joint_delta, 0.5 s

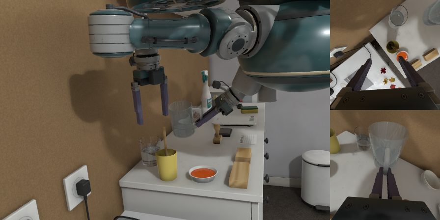R joints 53 29 -83 100 -152 37 19, 408 44 115, 51 61 -61, 85 -47 25, 10. L joints 34 93 -28 135 93 -86 -122, 241 296 218, 10 -4 -99, 24 -97 7, 80. Torso joints 602. Camera -457 563 393, 90 -39 -21, -42 -91 -8

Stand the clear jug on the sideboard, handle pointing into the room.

R170596718602372458560490 L500500500500499500500500
